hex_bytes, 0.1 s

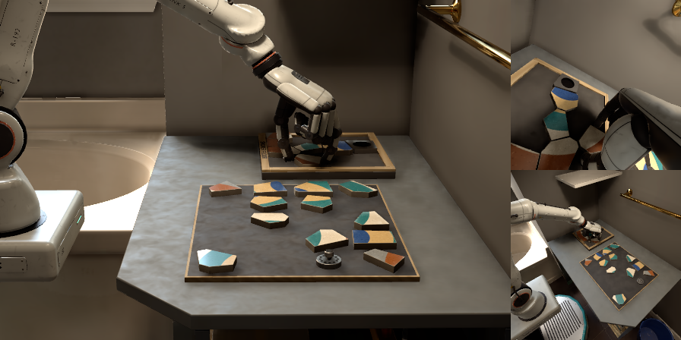R 110 495 1589, 1 100 0, 97 -1 -23, 36, tips 21 27 177, 21 106 178, 9 63 96, -14 59 84, -31 58 76. Base. Camera 535, 0 32 95, 100 0 0

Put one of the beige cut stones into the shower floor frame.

800800800800800800BA28008008008008008008007F6822800800800800800800800800800
